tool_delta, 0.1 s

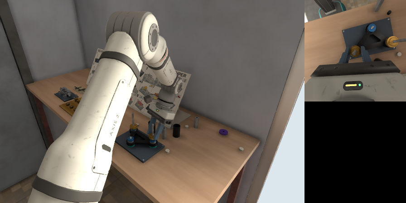R -4 499 645, -34 91 -25, -59 0 81, 35. Base. Camera 571, -1 47 88, 100 1 0

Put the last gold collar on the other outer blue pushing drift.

R496500509500500500495 B500500500
